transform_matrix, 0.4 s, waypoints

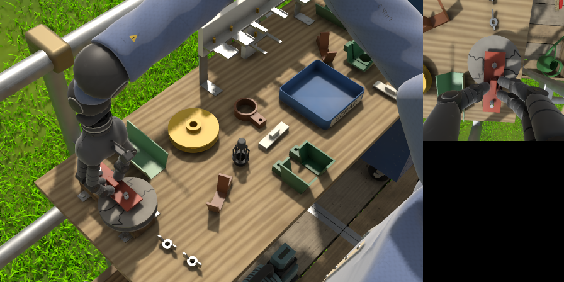R 630 219 109, 0 0 -100, -7 100 1, 14, tips 0 -19 177, 15 18 178, -15 18 178. Camera 2 493 1066, 46 -41 -79, -67 -75 0
matrix: -0.998 -0.068 -0.003 0.630 -0.068 0.998 0.005 0.219 0.002 0.005 -1.000 0.109; gripper: 0.014; thumb: 0.000 -0.019 0.177; index: 0.015 0.018 0.178; middle: -0.015 0.018 0.178

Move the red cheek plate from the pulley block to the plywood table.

matrix: -0.998 -0.067 -0.004 0.630 -0.067 0.998 0.005 0.218 0.004 0.005 -1.000 0.106; gripper: 0.000; thumb: 0.000 -0.011 0.174; index: 0.015 0.012 0.176; middle: -0.015 0.012 0.176
